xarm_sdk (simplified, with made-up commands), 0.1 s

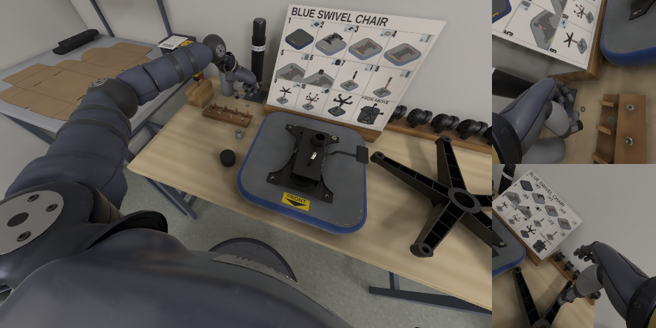R 510 -386 276, 33 12 -94, 88 32 35, 94, tips 15 -8 124, 21 101 125, 4 101 125, -13 102 122, -27 99 105. L 681 241 51, 9 8 -99, -65 76 0, 10, tips 17 -29 107, 18 -65 108, 6 -43 72, -10 -40 65, -21 -39 58. Base. Head 21 57. Camera 116 25 470, 51 20 -84, 36 -93 0
right.set_servo_cartesian([510.1, -385.9, 276.0, 159.8, 0.2, 109.9])
right.set_gripper_position(832)
right.move_thumb(15.3, -7.8, 124.4)
right.move_index(20.9, 101.0, 125.5)
right.move_middle(3.7, 101.3, 125.0)
right.move_ring(-12.7, 101.6, 121.6)
right.move_little(-27.4, 99.3, 105.0)
left.set_servo_cartesian([680.7, 241.3, 50.8, -179.9, 7.1, -139.6])
left.set_gripper_position(89)
left.move_thumb(17.4, -28.9, 107.3)
left.move_index(17.6, -65.0, 107.8)
left.move_middle(6.4, -43.1, 72.4)
left.move_ring(-9.8, -40.5, 64.9)
left.move_little(-21.4, -39.3, 57.9)
base.move(0.0, 0.0, 0.0)
head.move(20.9, 56.7)

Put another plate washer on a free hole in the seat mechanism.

right.set_servo_cartesian([510.1, -385.9, 276.1, 159.8, 0.1, 109.9])
right.set_gripper_position(833)
right.move_thumb(15.1, -8.0, 124.6)
right.move_index(21.0, 101.0, 125.5)
right.move_middle(3.7, 101.1, 125.1)
right.move_little(-27.7, 100.9, 104.2)
left.set_servo_cartesian([695.4, 242.4, 33.6, -179.9, 7.1, -141.1])
left.set_gripper_position(116)
left.move_thumb(17.4, -26.9, 106.3)
left.move_index(17.5, -66.6, 107.9)
left.move_middle(6.5, -43.1, 73.9)
left.move_ring(-9.7, -40.2, 66.3)
left.move_little(-21.3, -39.2, 59.7)
head.move(20.7, 56.7)
